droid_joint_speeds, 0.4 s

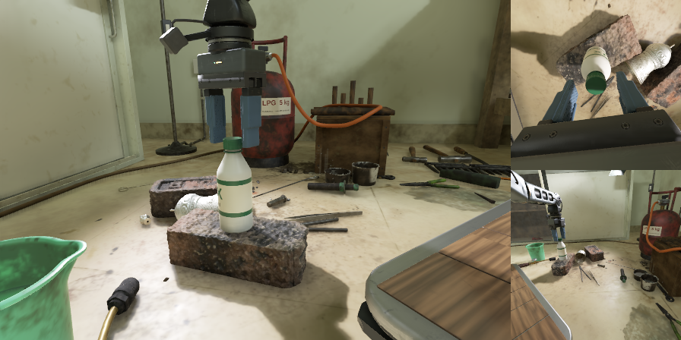R joints -43 3 7 83 0 -87 107, 641 247 221, -1 1 -100, 95 32 0, 60. Torso joints 24. Camera 242 448 291, 83 -49 -27, -52 -85 -2

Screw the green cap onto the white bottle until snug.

[-0.01, -0.38, -0.05, 0.81, 0.02, -0.13, 0.06, 0.00, 0.000]
